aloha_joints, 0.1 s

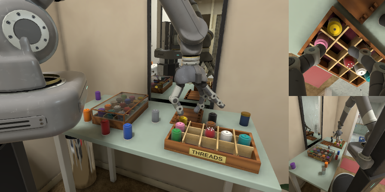R joints -38 33 -26 117 15 38 -13, 529 131 121, 5 0 -100, 100 -2 5, 45, tips 0 -35 176, 30 123 158, 0 33 178, -30 122 159. Torso joints 787. Base. Camera 222 -392 375, 23 92 -32, 97 -24 -1
[-0.667, 0.576, -0.454, 2.041, 0.260, 0.660, -0.234, 0.29, 0.000, -0.035, 0.176, 0.030, 0.123, 0.158, 0.000, 0.033, 0.178, -0.030, 0.122, 0.159, 0.787, 0.000, 0.000, 0.000]

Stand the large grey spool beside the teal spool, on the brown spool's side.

[-0.810, 0.570, -0.477, 2.074, 0.279, 0.641, -0.054, 0.29, 0.000, -0.034, 0.176, 0.030, 0.125, 0.157, 0.000, 0.033, 0.178, -0.030, 0.125, 0.156, 0.787, 0.000, 0.000, 0.000]
